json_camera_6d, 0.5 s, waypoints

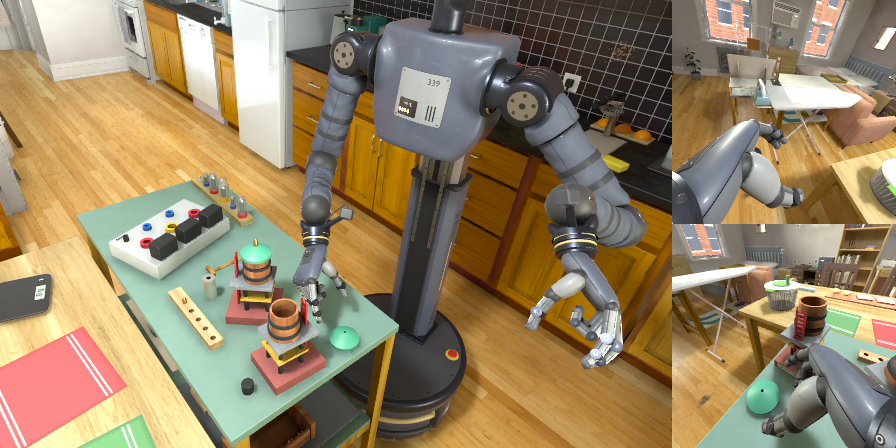R -10 180 1003, 44 88 19, -56 43 -70, 58, tips 15 -3 124, 15 97 125, 6 43 74, -10 40 66, -21 39 60. L 326 169 650, -59 81 -2, -65 -46 60, 69, tips 15 -5 125, 23 -89 125, 6 -89 126, -10 -40 66, -21 -39 60. Base. Camera 1547, 6 -82 -57
{"right": {"position": [-0.010, 0.180, 1.003], "rotation": [0.703, -0.198, -0.683, -0.562, 0.434, -0.704], "gripper": 0.058, "thumb": [0.015, -0.003, 0.124], "index": [0.015, 0.097, 0.125], "middle": [0.006, 0.043, 0.074], "ring": [-0.010, 0.040, 0.066], "little": [-0.021, 0.039, 0.060]}, "left": {"position": [0.326, 0.169, 0.650], "rotation": [-0.474, -0.368, -0.800, -0.652, -0.464, 0.599], "gripper": 0.069, "thumb": [0.015, -0.005, 0.125], "index": [0.023, -0.089, 0.125], "middle": [0.006, -0.089, 0.126], "ring": [-0.010, -0.040, 0.066], "little": [-0.021, -0.039, 0.060]}, "base": [0.000, 0.000, 0.000]}

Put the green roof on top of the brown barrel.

{"right": {"position": [0.016, 0.252, 1.019], "rotation": [0.659, -0.206, -0.723, -0.603, 0.429, -0.672], "gripper": 0.058, "thumb": [0.015, -0.003, 0.124], "index": [0.015, 0.096, 0.125], "middle": [0.006, 0.043, 0.075], "ring": [-0.010, 0.040, 0.066], "little": [-0.020, 0.039, 0.060]}, "left": {"position": [0.326, 0.169, 0.650], "rotation": [-0.474, -0.367, -0.801, -0.652, -0.465, 0.599], "gripper": 0.070, "thumb": [0.015, -0.005, 0.125], "index": [0.023, -0.089, 0.125], "middle": [0.006, -0.089, 0.126], "ring": [-0.010, -0.041, 0.066], "little": [-0.021, -0.039, 0.060]}, "base": [0.000, 0.000, 0.000]}
